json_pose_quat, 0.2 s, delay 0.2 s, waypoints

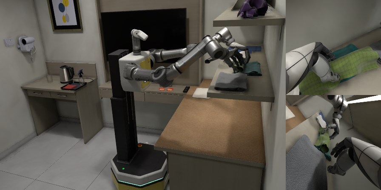R 829 -306 468, 55 25 -80, 13 92 38, 40, tips 14 22 134, 25 78 135, 6 78 136, -11 79 131. L 846 -85 437, 13 -26 -96, -99 0 -14, 40, tips 12 -12 134, 26 -68 136, 7 -69 136, -11 -69 132. Base. Camera 872 -1828 887, -37 86 -36, 93 37 -7
{"right": {"position": [0.829, -0.306, 0.468], "rotation": [0.272, 0.119, 0.940, 0.166], "gripper": 0.040, "thumb": [0.014, 0.022, 0.134], "index": [0.025, 0.078, 0.135], "middle": [0.006, 0.078, 0.136], "ring": [-0.011, 0.079, 0.131]}, "left": {"position": [0.846, -0.085, 0.437], "rotation": [0.045, 0.691, -0.707, 0.142], "gripper": 0.040, "thumb": [0.012, -0.012, 0.134], "index": [0.026, -0.068, 0.136], "middle": [0.007, -0.069, 0.136], "ring": [-0.011, -0.069, 0.132]}, "base": [0.000, 0.000, 0.000]}

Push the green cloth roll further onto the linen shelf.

{"right": {"rotation": [0.278, 0.122, 0.939, 0.163], "middle": [0.006, 0.078, 0.135]}, "left": {"position": [0.844, -0.085, 0.454], "rotation": [0.007, 0.683, -0.708, 0.176], "gripper": 0.025, "thumb": [0.014, -0.031, 0.132], "index": [0.024, -0.060, 0.134], "middle": [0.007, -0.065, 0.135], "ring": [-0.011, -0.065, 0.131]}, "base": [0.000, 0.001, 0.000]}
